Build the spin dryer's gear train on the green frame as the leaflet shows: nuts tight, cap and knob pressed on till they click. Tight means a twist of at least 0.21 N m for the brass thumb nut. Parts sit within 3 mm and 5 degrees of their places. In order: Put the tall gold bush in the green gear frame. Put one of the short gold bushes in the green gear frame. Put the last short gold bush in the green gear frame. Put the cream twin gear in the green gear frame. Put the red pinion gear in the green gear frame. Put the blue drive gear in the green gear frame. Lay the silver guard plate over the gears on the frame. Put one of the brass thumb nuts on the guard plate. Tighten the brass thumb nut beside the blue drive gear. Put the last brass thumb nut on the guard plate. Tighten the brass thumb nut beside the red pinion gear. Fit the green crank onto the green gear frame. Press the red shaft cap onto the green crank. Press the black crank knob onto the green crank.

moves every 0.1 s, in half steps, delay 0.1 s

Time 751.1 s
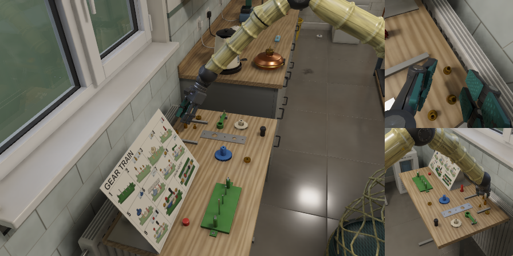C537 R475708560445580476460500592046e592579558

R497500523500526500500
R500498516500520500500
R500498508502510500500
hold
R500500498
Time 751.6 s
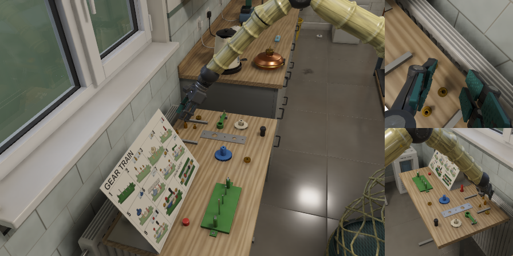C537 R475708564442580485474500597046e592578556

hold
hold
hold
R502516500500500500486
R502534500
R502544500
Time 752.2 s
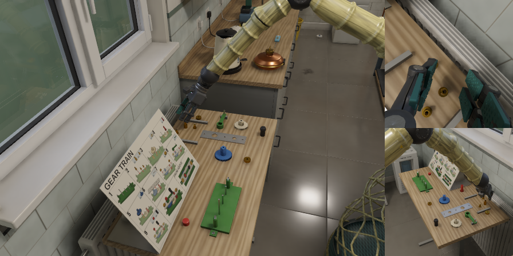C537 R475711564442580485474500597042e591578556

R500538500
R502528500
R502518498
R500508498
R500504500
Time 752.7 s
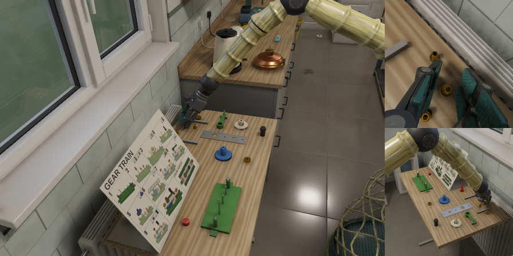C537 R475720564442580485474500597032e589585561

hold
R502498500500500500476
hold
hold
hold
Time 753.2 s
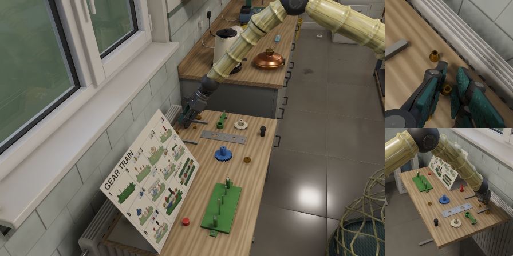C537 R475720564442580485474500597017e589585562

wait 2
R500476498
R501452494500502500500e513466485
R508442472500504500500e517452474
R517446445e518446459
R520456422500502500500
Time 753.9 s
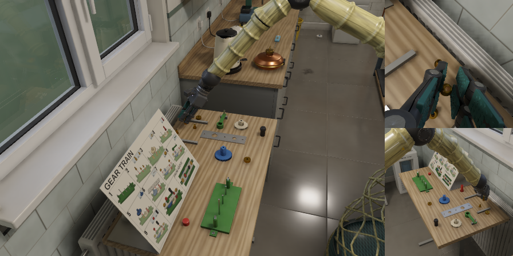C537 R477709558442580485476500597017e593576557

R525472407500502500500
R528478404502504500500
R528478402
R527478400500502500500
R525478400498502500500
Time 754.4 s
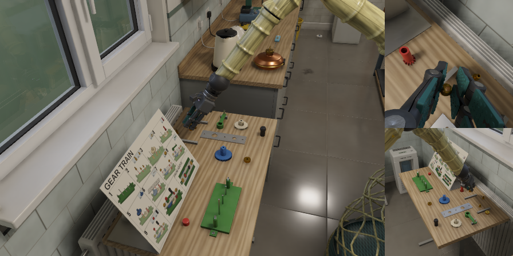C537 R485702532441580488479499598017e597566548

R528478402498502498500
R528478402500502498500
R525478398500502500500
R525480398500502500500
R524484405500504500500
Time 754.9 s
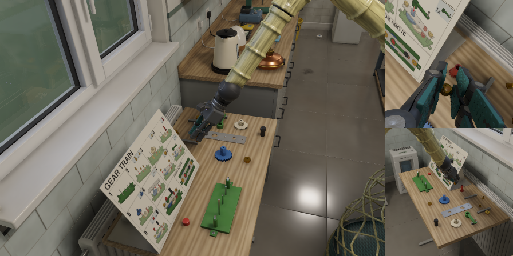C537 R492696504441580489481500598017e600559536

R525486398
R522488397500502500500e511486418
R521490399e514488405
R521492399500502500500e513492409
R519494398500504500500e505500439
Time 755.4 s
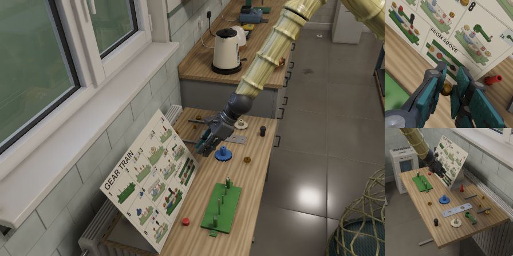C537 R499693476441580490484500599017e604556513

R517496398e496510470
R517498400498502500500e498512464
R515498400498502500500e501512449
R516498396500502500500e502514442
R517498398500502500500e500516451
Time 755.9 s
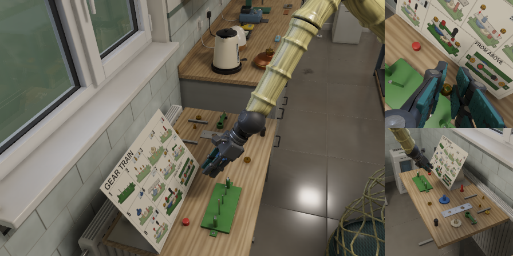C537 R504693448441580492487500599017e604559500

R514500407500502500500e486524481
R510500426500502500500e484524493
R507500449e493516485
R506498472e499506488
R504498489e501500496
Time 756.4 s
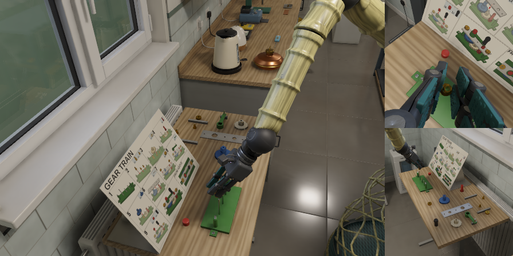C537 R507693430441580493489500599017e602563496

R500500500498500500500
hold
hold
R502498500
R503500503
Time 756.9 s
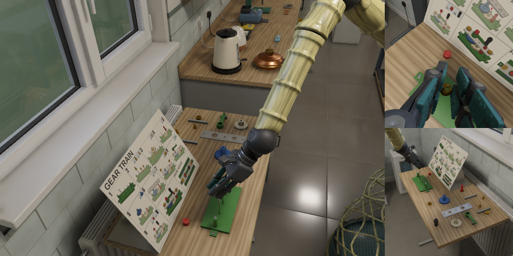C537 R507693430441580493489500599017e602563495

R503504505
R503508505
R503508503
R502510502e492508508
R500510500e485514518
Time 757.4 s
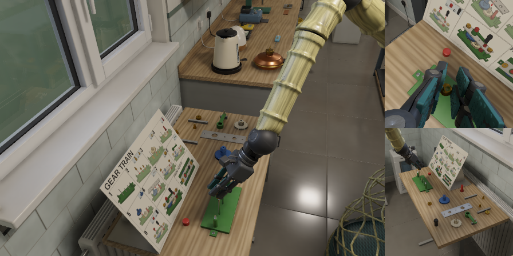C537 R508695431441580493489500599017e601564496

R498510500e483514518
R500510500e485514518
R500508500e490510510
R502510500e494508501
R502510500
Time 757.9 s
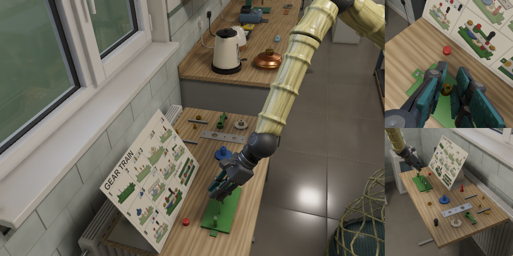C537 R508697431441580493489501599017e598567499

R500512500
hold
hold
hold
R500520500
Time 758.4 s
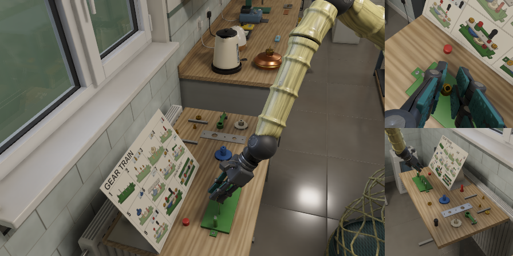C537 R508699431441580493489500599017e598568499

R500540500
R498552500e482532485
R498552500e473542508
R498550502e466548522
R498546502e473542516
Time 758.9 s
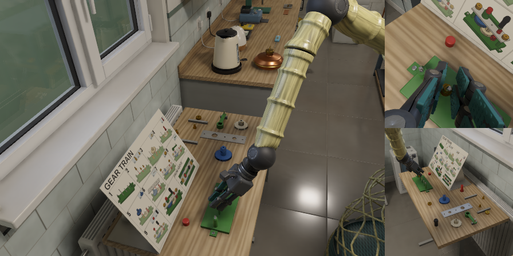C537 R508712431441580493489500599017e592577499

R500532500e486526503
R500518500502500502510e493516497
R500506502502500500508e498504498
R500502500500500500500
hold
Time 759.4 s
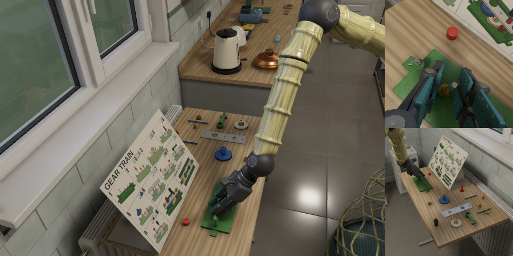C537 R507717431441580493489500599025e590581499

hold
hold
R500476500500502500500
R500450500
R500428500500502500500e522454516
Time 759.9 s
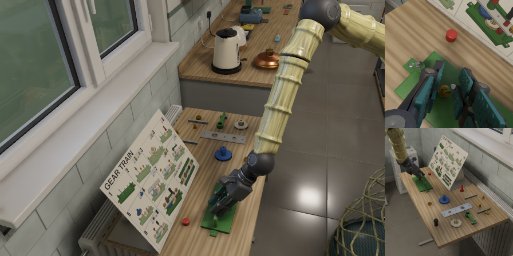C537 R507712431440580494490500599025e592577499

R501420504500504500521e522452524
R498422519500504500500e521454532
R492434539500504500500
R486456567500504500500
R481478592500504500500e506478564
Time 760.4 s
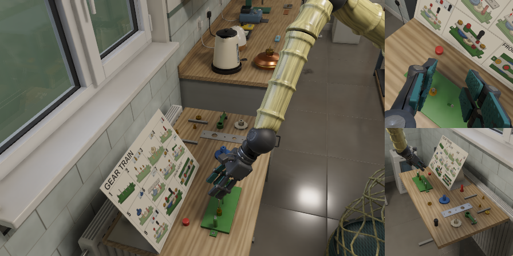C537 R506693440440580496493500600046e597565509

R481492600500504498500e501486569
R479492603500506498500e502486567
R479490603500506500500e506488566
R481488602500504500500e508490566
R480490605502504500500e508490566
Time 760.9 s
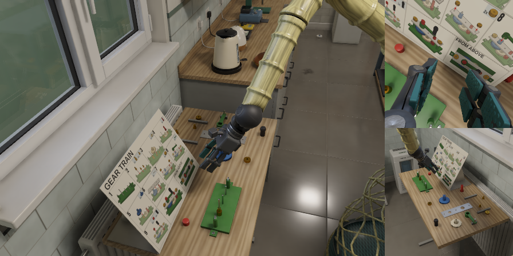C537 R500690468440580498497500600046e599561528

R479492603502506500500e508494564
R477492601500506500500e508496564
R475492600500504500500e507500562
R473496600500504500500e505504558
R468500599500506500500e504510556
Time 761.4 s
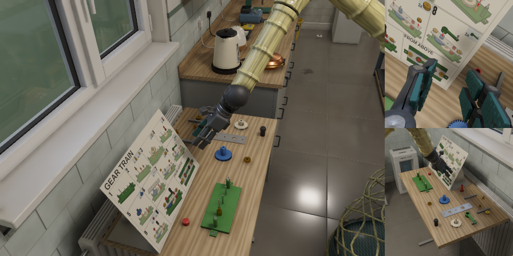C537 R493688497440580501502500600046e600561546

R464502598e502516555
R462504598502504500500e498522556
R459508595500506500500e495526552
R455510594500506502500e493534551
R453512592500506502500e493538551
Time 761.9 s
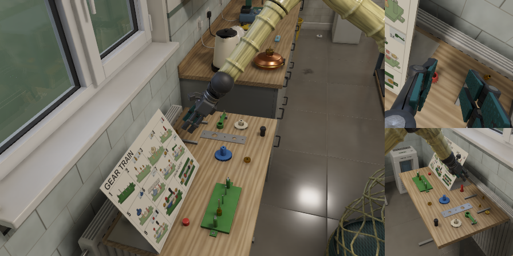C537 R481690524440580504507500600046e599568561

R452514590e491542551
R452518590500504500500e488548548
R454528588500506500500e487554544
R459546574e483558532
R468560558e478558519
